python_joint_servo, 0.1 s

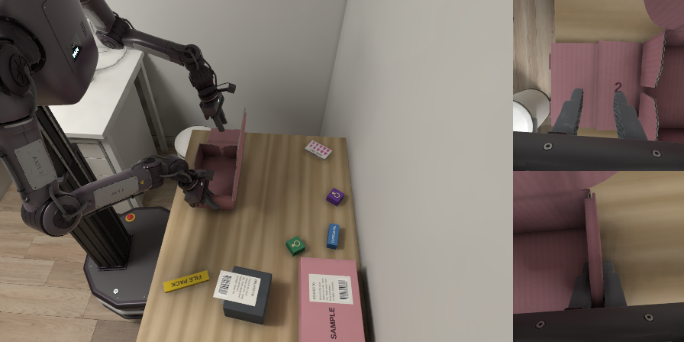R joints 1 26 -58 86 23 -52 51, 403 -113 27, 50 -7 -86, -15 -99 -1, 9. L joints -1 30 -21 96 -47 -55 63, 431 191 96, 27 -10 -96, -20 -98 5, 33. Torso joints 920. Base. Camera 505 -767 1014, 3 62 -78, 100 -5 0
right.servo_j([0.024, 0.445, -1.020, 1.509, 0.399, -0.905, 0.895])
right.gripper.move(0.009)
left.servo_j([-0.024, 0.517, -0.365, 1.669, -0.816, -0.958, 1.092])
left.gripper.move(0.033)
torso.move(0.920)
base.move(0.000, 0.000, 0.000)

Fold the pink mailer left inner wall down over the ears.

right.servo_j([0.025, 0.434, -1.019, 1.465, 0.386, -0.876, 0.904])
right.gripper.move(0.005)
left.servo_j([0.093, 0.450, -0.240, 1.500, -1.173, -0.987, 1.186])
torso.move(0.918)
